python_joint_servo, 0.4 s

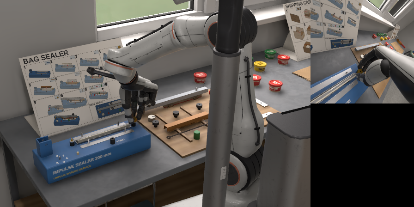R joints -24 4 118 -62 64 81, 557 93 103, 0 1 -100, 65 -76 -1, 15, tips 22 48 176, 34 85 178, 9 83 177, -14 61 79, -31 59 72. Torso joints 388. Base. Camera -729 631 887, 80 -39 -47, -43 -90 1
arm.servo_j([-0.423, 0.066, 2.064, -1.074, 1.124, 1.421])
arm.gripper.move(0.015)
arm.move_thumb(0.022, 0.048, 0.176)
arm.move_index(0.034, 0.085, 0.178)
arm.move_middle(0.009, 0.083, 0.177)
arm.move_ring(-0.014, 0.061, 0.079)
arm.move_little(-0.031, 0.059, 0.072)
torso.move(0.388)
base.move(0.000, 0.000, 0.000)

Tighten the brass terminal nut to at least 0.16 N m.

arm.servo_j([-0.431, 0.363, 1.681, -1.099, 1.802, 1.713])
arm.gripper.move(0.000)
arm.move_thumb(0.026, 0.060, 0.172)
arm.move_index(0.033, 0.078, 0.176)
arm.move_middle(0.009, 0.078, 0.175)
arm.move_ring(-0.015, 0.061, 0.079)
arm.move_little(-0.030, 0.059, 0.073)
